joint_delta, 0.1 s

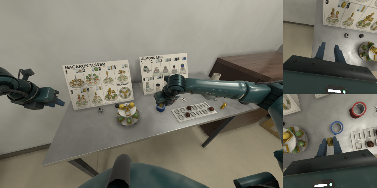R joints 83 53 -89 119 -119 77 64, 480 -190 114, 43 3 -90, 9 -100 1, 20. L joints 56 67 -42 119 -114 90 43, 477 316 195, 47 0 -88, 0 -100 1, 30. Torso joints 346. Base. Camera 114 -14 504, 76 -13 -63, -17 -99 0

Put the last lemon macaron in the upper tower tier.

R508406500487494541570499 L496501499501498495501500 T502
